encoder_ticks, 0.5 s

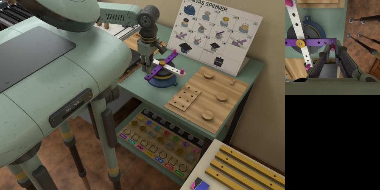R joints -72 112 56 137 51 95 17, 485 -32 131, 0 1 -100, -100 1 0, 14. Torso joints 618. Base. Camera -212 -548 836, 55 44 -71, 61 -79 -1
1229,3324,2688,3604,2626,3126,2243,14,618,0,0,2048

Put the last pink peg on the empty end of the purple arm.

1231,3317,2705,3617,2641,3112,2240,7,618,0,0,2048
